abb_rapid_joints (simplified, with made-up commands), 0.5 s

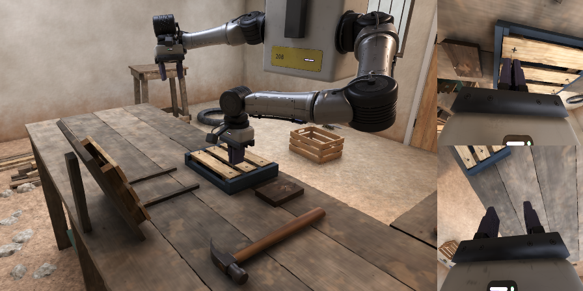R joints 57 67 -48 126 -88 87 -15, 420 -279 276, 12 32 -94, 94 -34 0, 48. L joints 70 29 -90 105 -110 85 71, 460 78 91, -1 0 -100, -11 -99 0, 3. Torso joints 383. Base. Camera 1063 655 493, -62 -67 -40, -73 68 -1
T_ROB_R: MoveAbsJ [57.2,66.9,-47.6,126.5,-87.9,87.5,-14.8], v10, fine, tool0;
T_ROB_R: g_MoveTo 47.7;
T_ROB_L: MoveAbsJ [69.6,28.9,-90.1,105.4,-109.6,85.5,70.8], v10, fine, tool0;
T_ROB_L: g_MoveTo 3.4;
Set_torso [382.8];
Set_base [0.0,0.0,0.0];

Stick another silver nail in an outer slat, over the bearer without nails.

T_ROB_R: MoveAbsJ [57.1,66.9,-47.6,126.5,-87.9,87.4,-14.8], v10, fine, tool0;
T_ROB_L: MoveAbsJ [69.3,28.0,-90.0,104.5,-109.8,85.0,70.8], v20, fine, tool0;
T_ROB_L: g_MoveTo 0.0;
Set_base [0.2,-0.1,0.0];
